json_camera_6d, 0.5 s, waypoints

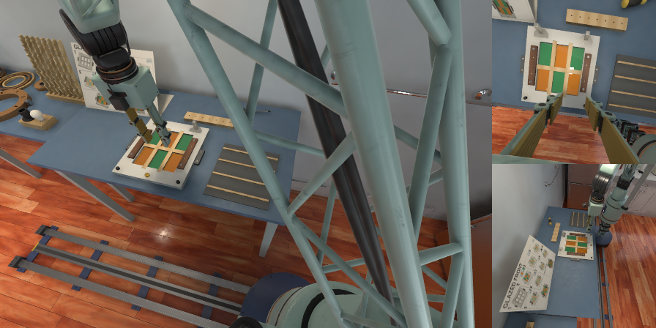R -312 -91 698, 1 57 82, 97 19 -14, 60. Base. Camera 1581, 0 -57 -82
{"arm": {"position": [-0.312, -0.091, 0.698], "rotation": [0.239, -0.799, 0.552, 0.971, 0.193, -0.141], "gripper": 0.060}, "base": [0.000, 0.000, 0.000]}

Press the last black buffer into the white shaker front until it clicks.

{"arm": {"position": [-0.317, -0.103, 0.696], "rotation": [0.239, -0.802, 0.547, 0.971, 0.196, -0.137], "gripper": 0.060}, "base": [0.000, 0.000, 0.000]}
